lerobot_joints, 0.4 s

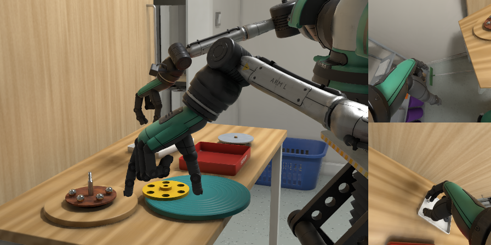R joints 56 91 -70 101 54 -51 61, 456 -535 928, -2 0 -100, 82 -57 -1, 26, tips 15 26 125, 24 67 125, 6 67 126, -10 40 66, -22 39 59. L joints 43 67 -44 136 44 -82 59, 421 200 1002, 0 0 -100, -100 0 0, 64, tips 15 7 124, 15 -100 125, 6 -44 74, -10 -40 66, -21 -39 60. Torso joints 308. Base. Camera 423 933 1292, -5 -97 -25, -100 5 -1
{"right_j1.pos": 55.9, "right_j2.pos": 91.1, "right_j3.pos": -69.9, "right_j4.pos": 100.7, "right_j5.pos": 54.0, "right_j6.pos": -50.6, "right_j7.pos": 61.2, "right_grip.pos": 27, "right_thumb_x.pos": 14.8, "right_thumb_y.pos": 26.5, "right_thumb_z.pos": 124.6, "right_index_x.pos": 23.9, "right_index_y.pos": 67.3, "right_index_z.pos": 125.5, "right_middle_x.pos": 6.0, "right_middle_y.pos": 67.1, "right_middle_z.pos": 125.8, "right_ring_x.pos": -10.0, "right_ring_y.pos": 40.0, "right_ring_z.pos": 66.0, "right_little_x.pos": -21.6, "right_little_y.pos": 39.5, "right_little_z.pos": 59.0, "left_j1.pos": 43.1, "left_j2.pos": 66.6, "left_j3.pos": -43.7, "left_j4.pos": 135.8, "left_j5.pos": 44.3, "left_j6.pos": -82.1, "left_j7.pos": 59.1, "left_grip.pos": 66, "left_thumb_x.pos": 15.2, "left_thumb_y.pos": 6.6, "left_thumb_z.pos": 124.3, "left_index_x.pos": 15.0, "left_index_y.pos": -100.5, "left_index_z.pos": 125.0, "left_middle_x.pos": 6.4, "left_middle_y.pos": -43.8, "left_middle_z.pos": 73.9, "left_ring_x.pos": -9.8, "left_ring_y.pos": -40.5, "left_ring_z.pos": 66.1, "left_little_x.pos": -20.9, "left_little_y.pos": -39.0, "left_little_z.pos": 59.9, "t1.pos": 307.8, "forward.pos": 0.0, "left.pos": 0.0, "turn_left.pos": 0.0}

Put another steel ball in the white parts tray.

{"right_j1.pos": 65.5, "right_j2.pos": 80.0, "right_j3.pos": -76.6, "right_j4.pos": 108.9, "right_j5.pos": 45.0, "right_j6.pos": -63.8, "right_j7.pos": 72.7, "right_grip.pos": 27, "right_thumb_x.pos": 14.9, "right_thumb_y.pos": 26.4, "right_thumb_z.pos": 124.6, "right_index_x.pos": 23.8, "right_index_y.pos": 66.5, "right_index_z.pos": 125.5, "right_middle_x.pos": 6.0, "right_middle_y.pos": 67.1, "right_middle_z.pos": 125.8, "right_ring_x.pos": -10.0, "right_ring_y.pos": 40.0, "right_ring_z.pos": 66.2, "right_little_x.pos": -21.4, "right_little_y.pos": 39.5, "right_little_z.pos": 59.1, "left_j1.pos": 43.2, "left_j2.pos": 66.6, "left_j3.pos": -43.5, "left_j4.pos": 135.8, "left_j5.pos": 44.5, "left_j6.pos": -82.2, "left_j7.pos": 59.1, "left_grip.pos": 66, "left_thumb_x.pos": 15.6, "left_thumb_y.pos": 7.0, "left_thumb_z.pos": 124.3, "left_index_x.pos": 15.3, "left_index_y.pos": -100.7, "left_index_z.pos": 125.1, "left_middle_x.pos": 6.4, "left_middle_y.pos": -43.8, "left_middle_z.pos": 73.1, "left_ring_x.pos": -9.8, "left_ring_y.pos": -40.6, "left_ring_z.pos": 65.6, "left_little_x.pos": -21.0, "left_little_y.pos": -39.1, "left_little_z.pos": 59.5, "t1.pos": 306.6, "forward.pos": -0.1, "left.pos": -0.1, "turn_left.pos": 0.0}
